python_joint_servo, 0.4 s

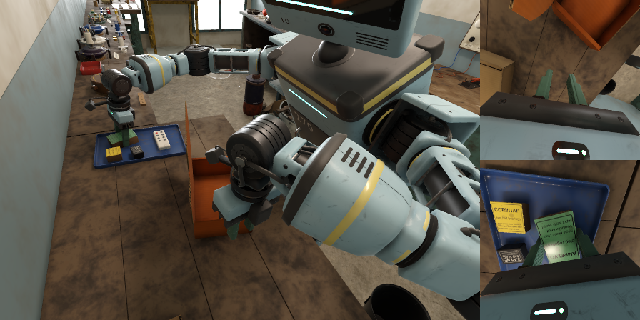R joints 112 43 -84 65 83 -79 7, 658 -363 21, 13 4 -99, 26 -97 0, 57. L joints 131 53 -88 113 101 -93 -19, 471 232 163, 2 -7 -100, -99 -17 -1, 30. Torso joints 354. Base. Camera 622 481 574, -37 -68 -64, -90 42 7
right.servo_j([1.949, 0.748, -1.463, 1.133, 1.449, -1.383, 0.120])
right.gripper.move(0.057)
left.servo_j([2.292, 0.921, -1.532, 1.976, 1.762, -1.624, -0.334])
left.gripper.move(0.030)
torso.move(0.354)
base.move(0.000, 0.000, 0.000)

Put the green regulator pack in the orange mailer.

right.servo_j([1.965, 0.766, -1.456, 1.174, 1.450, -1.407, 0.142])
right.gripper.move(0.055)
left.servo_j([2.292, 0.922, -1.532, 1.977, 1.762, -1.624, -0.333])
